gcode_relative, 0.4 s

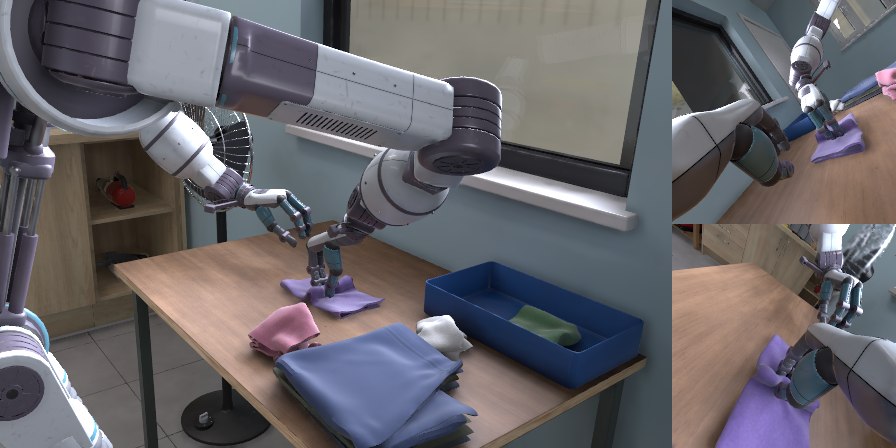R 578 113 25, -1 2 -100, -6 100 2, 4, tips 21 40 153, 31 65 154, 7 65 155. L 619 297 87, 32 -59 -74, -31 67 -67, 20, tips 22 -37 153, 30 -78 155, 6 -78 154. Base. Camera -205 -988 619, 56 77 -31, 81 -59 2

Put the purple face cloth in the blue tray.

T1 G91 G1 X0.7 Y0.2 Z19.2 A0.0 B0.0 C0.0 S0.0
T2 G91 G1 X0.0 Y0.0 Z0.0 A0.0 B0.0 C0.0 S20.1
